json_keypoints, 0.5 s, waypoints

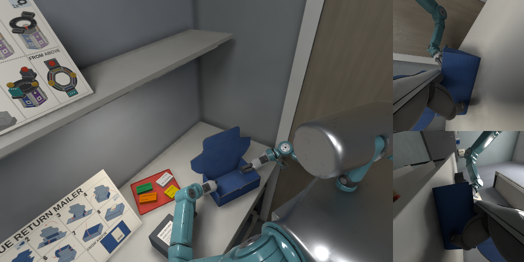R 525 -133 35, 60 34 -73, -17 94 30, 18, tips 14 32 124, 21 66 125, 4 63 126. L 537 92 24, 57 -25 -78, 19 97 -17, 9, tips 11 -37 121, 21 -61 122, 4 -61 124. Base. Camera -23 421 881, 70 -37 -61, -51 -86 -6
{"right": {"points": [452.9, -173.2, 122.2, 527.7, -150.4, 29.2, 521.3, -114.7, 40.5], "thumb": [14.2, 31.9, 123.5], "index": [20.7, 66.4, 125.0], "middle": [4.4, 63.5, 125.5]}, "left": {"points": [468.2, 122.2, 117.2, 539.8, 105.5, 21.3, 534.3, 77.9, 26.3], "thumb": [11.4, -37.2, 120.8], "index": [20.8, -60.6, 122.2], "middle": [4.0, -60.9, 123.7]}, "base": [0.0, 0.0, 0.000]}

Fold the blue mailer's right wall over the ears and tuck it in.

{"right": {"points": [450.9, -162.3, 106.2, 524.8, -147.9, 12.3, 523.1, -128.3, 16.0], "thumb": [17.4, 55.1, 114.2], "index": [20.0, 52.1, 119.9], "middle": [4.2, 55.0, 121.4]}, "left": {"points": [467.0, 122.0, 107.5, 539.8, 104.6, 12.8, 534.6, 79.3, 17.1], "thumb": [11.4, -38.6, 120.3], "index": [21.8, -59.6, 123.2], "middle": [4.1, -60.2, 123.5]}, "base": [-0.1, -0.1, 0.000]}
